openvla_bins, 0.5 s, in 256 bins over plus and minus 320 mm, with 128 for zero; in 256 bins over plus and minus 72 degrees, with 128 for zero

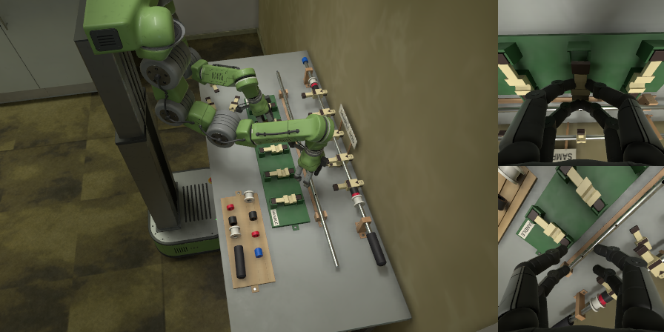R 205 33 1306, 1 56 83, 58 -68 45, 38, tips 18 -27 147, 18 27 146, -18 27 146, -18 -27 146. L 77 -185 1531, 35 47 81, -13 -83 55, 9, tips 19 12 145, 18 -14 145, -18 -5 145, -18 4 145. Base. Camera 1231, -1 -57 -82

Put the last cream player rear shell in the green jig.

128 128 128 128 128 128 78 128 128 128 128 128 128 128 128 128 128 128 128 126 130 128 127 126 126 0 128 134 133 128 120 135 128 121 136 128 136 136 128 128 128
